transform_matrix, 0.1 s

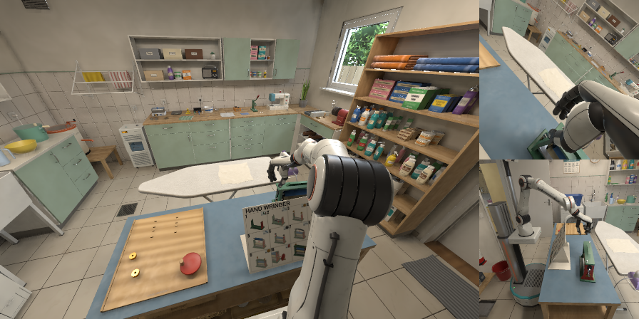R 654 -207 250, 3 -1 -100, 96 29 3, 34, tips 22 39 177, 33 94 178, 9 94 178, -14 57 94, -30 55 85. Base. Camera 29 137 816, 83 -18 -53, -21 -98 0
matrix: -0.294 0.955 0.030 0.654 0.956 0.294 -0.009 -0.207 -0.017 0.026 -1.000 0.250; gripper: 0.034; thumb: 0.022 0.039 0.177; index: 0.033 0.094 0.178; middle: 0.009 0.094 0.178; ring: -0.014 0.057 0.094; little: -0.030 0.055 0.085
base: 0.000 0.000 0.000

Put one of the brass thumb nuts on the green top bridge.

matrix: -0.408 0.913 0.022 0.645 0.913 0.408 0.005 -0.144 -0.005 0.022 -1.000 0.245; thumb: 0.021 0.038 0.177; little: -0.030 0.055 0.084
